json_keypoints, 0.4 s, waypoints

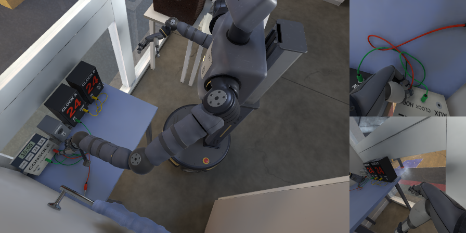R 416 -269 91, 6 81 -58, 100 -7 0, 96, tips 15 -12 123, 21 106 124, 4 106 125, -13 107 122, -28 104 102. L 720 378 42, 85 37 -37, 16 47 86, 0, tips 16 -40 124, 19 -54 126, 7 -45 63, -10 -43 56, -22 -42 51. Base. Camera 232 559 1052, -2 -42 -91, -99 -14 9
{"right": {"points": [409.1, -366.7, 160.8, 357.9, -265.3, 91.1, 473.6, -273.1, 91.3], "thumb": [15.0, -12.0, 123.1], "index": [21.1, 105.6, 124.2], "middle": [4.0, 106.3, 125.3], "ring": [-12.5, 106.7, 121.6], "little": [-28.1, 104.4, 102.2]}, "left": {"points": [617.9, 333.0, 86.2, 721.7, 382.8, 50.9, 718.4, 373.3, 33.6], "thumb": [16.4, -39.6, 124.5], "index": [18.8, -53.6, 126.2], "middle": [6.7, -44.8, 63.0], "ring": [-10.1, -42.6, 56.0], "little": [-21.8, -41.8, 51.0]}, "base": [0.0, 0.0, 0.000]}

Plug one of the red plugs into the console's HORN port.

{"right": {"points": [409.8, -367.1, 160.2, 358.5, -265.6, 90.7, 474.2, -273.4, 90.7], "thumb": [14.9, -12.0, 123.1]}, "left": {"points": [628.2, 327.0, 87.2, 732.3, 376.4, 52.1, 729.1, 366.9, 34.8], "thumb": [17.1, -58.4, 117.1], "index": [20.3, -32.7, 117.0], "middle": [6.7, -44.8, 62.9], "ring": [-10.2, -42.8, 55.7], "little": [-21.4, -41.8, 51.0]}, "base": [-0.1, 0.0, 0.001]}
